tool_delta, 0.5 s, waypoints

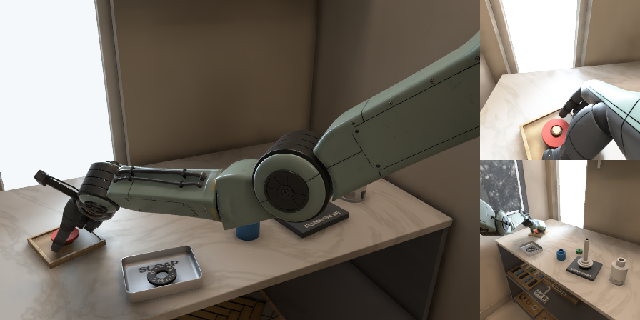R -362 519 776, -57 82 4, 6 0 100, 44, tips 20 13 149, 20 100 150, 8 52 90, -13 49 79. Base. Camera 550, 0 41 91, 100 -1 0

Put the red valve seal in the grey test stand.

R499499502500500500475t500509500i500487499m500500500r500500500 B500500500
